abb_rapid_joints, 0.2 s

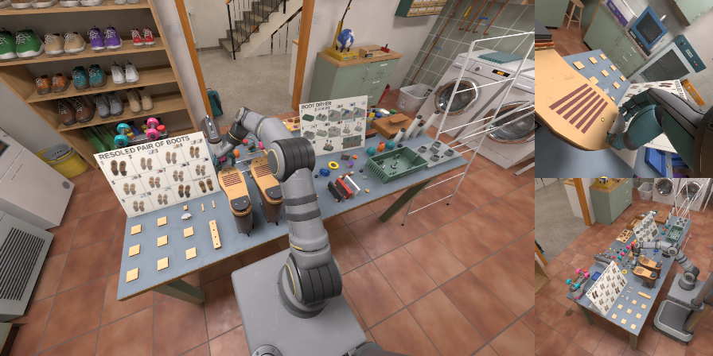R joints 9 42 12 69 31 73 -100, 547 97 211, -1 2 -100, 0 100 2, 36, tips 13 13 104, 18 65 105, 3 59 105. Torso joints 573. Base. Head -22 50. Camera 12 130 741, 60 -24 -77, -37 -93 0
MoveAbsJ [9.1,41.6,12.4,68.6,31.4,73.3,-99.8], vmax, fine, tool0;
g_MoveTo 36.4;
Set_thumb [12.9,12.8,104.2];
Set_index [17.7,64.5,105.4];
Set_middle [3.2,59.0,105.4];
Set_torso [573.2];
Set_base [0.0,0.0,0.0];
Set_head [-21.9,50.0];

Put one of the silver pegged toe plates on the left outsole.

MoveAbsJ [9.1,41.5,12.3,68.8,31.5,72.9,-99.4], vmax, fine, tool0;
g_MoveTo 21.4;
Set_thumb [12.9,17.9,103.6];
Set_index [17.4,60.4,104.5];
Set_middle [4.0,57.0,104.8];
Set_base [0.0,0.1,0.0];
Set_head [-21.9,49.9];
